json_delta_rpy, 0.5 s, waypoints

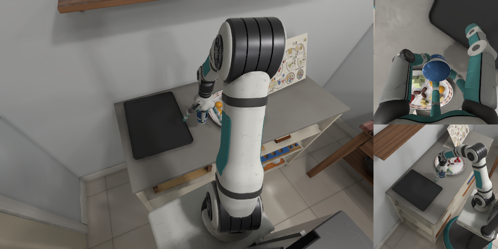R 505 -171 955, 0 1 -100, 87 -48 0, 51, tips 0 -33 147, 90 -29 145, 20 28 147, -19 27 146, -96 -31 142. Base. Camera 10 154 1639, 55 -26 -79, -43 -90 0

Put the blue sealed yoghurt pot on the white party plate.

{"arm": {"position": {"x": -49.4, "y": -185.1, "z": -1.1}, "rotation": {"roll": -0.6, "pitch": -0.1, "yaw": 0.5}, "grip": 0.24, "thumb": {"thumb_x": 0.0, "thumb_y": 11.4, "thumb_z": -4.0}, "index": {"index_x": -0.3, "index_y": 0.1, "index_z": 0.2}, "middle": {"middle_x": -5.9, "middle_y": -9.6, "middle_z": -4.0}, "ring": {"ring_x": 5.3, "ring_y": -7.6, "ring_z": -2.9}, "little": {"little_x": 0.3, "little_y": 0.1, "little_z": 0.2}}, "base": {"forward": 0.0, "left": -0.1, "turn_left": 0.0}}
